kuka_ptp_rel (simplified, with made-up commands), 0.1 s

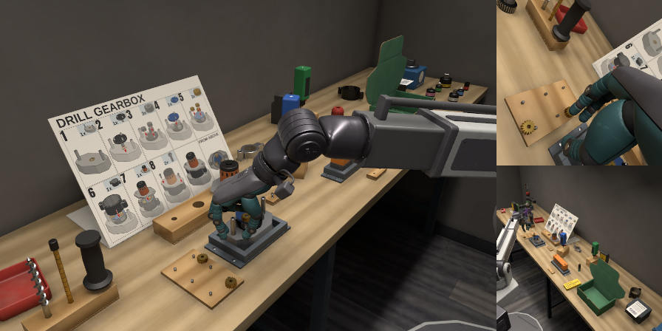R joints -31 99 113 -16 -66 26, 661 328 108, 1 -2 -100, 99 13 0, 26, tips 15 27 122, 24 68 123, 6 68 123, -9 31 78, -19 32 70. Torso joints 573. Base. Camera 444 892 575, 28 -83 -48, -95 -31 -1

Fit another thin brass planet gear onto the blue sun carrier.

PTP_REL {A1 -0.25, A2 -1.24, A3 1.2, A4 1.43, A5 1.78, A6 -2.43}
